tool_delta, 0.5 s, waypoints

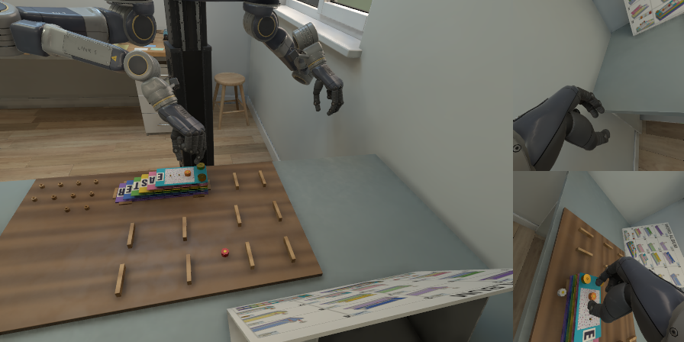R -147 415 568, -6 96 -26, 98 0 -22, 18, tips 15 24 124, 15 70 126, 6 43 74, -10 40 66, -22 39 60. L 258 366 825, 7 99 -8, -73 11 67, 30, tips 15 -24 125, 24 -69 125, 6 -69 126, -10 -40 66, -21 -39 60. Base. Camera 1311, 5 62 79, 100 -8 0

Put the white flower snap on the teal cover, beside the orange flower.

R525490503479480444499t500501500i500500500m500500500r500500500l500500500 L500500500500500500499t500500500i500500500m500500500r500500500l500500500 B500500500
